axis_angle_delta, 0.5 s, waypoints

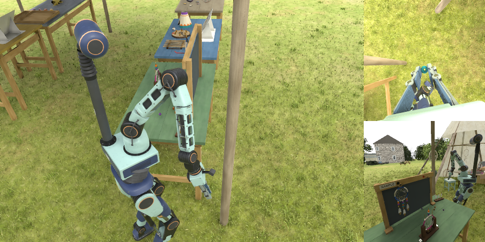R 216 -373 175, 27 -20 -94, -60 -80 0, 21. Base. Camera -355 -1075 1360, 42 67 -62, 83 -56 -5

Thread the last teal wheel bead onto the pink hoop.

position: 0.0 0.0 0.0; gripper: 1.5
base: -4.7 8.6 -0.3
